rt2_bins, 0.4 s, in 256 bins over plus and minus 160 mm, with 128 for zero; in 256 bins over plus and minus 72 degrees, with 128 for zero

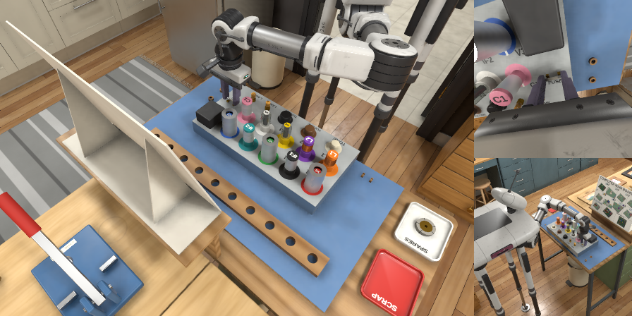R 620 -168 946, 0 0 -100, 0 -100 0, 31. Base. Camera 1123 299 1572, -45 -39 -80, -66 75 0

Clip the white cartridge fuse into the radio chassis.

0 128 128 117 128 128 128 255 128 128 128
